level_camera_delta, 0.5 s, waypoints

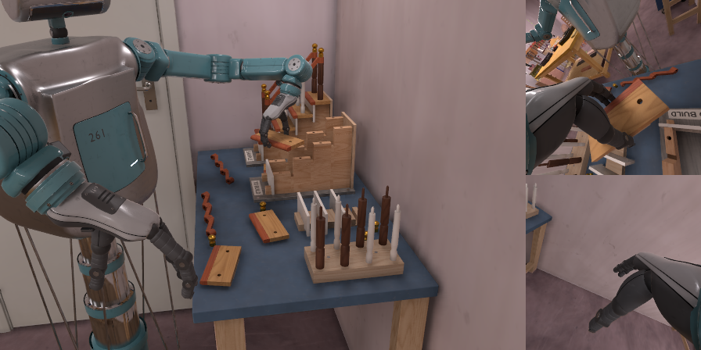R -158 340 441, 6 100 0, 99 -6 -13, 96, tips 15 -12 123, 21 106 124, 4 106 125. L 22 489 1323, 4 100 4, 71 -6 71, 73, tips 15 0 125, 21 -88 125, 5 -89 125. Base. Camera 1597, -2 42 91, 100 4 0

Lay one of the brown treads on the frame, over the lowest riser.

L498544598501564501485t501476500i500517499m500508499 B500500500
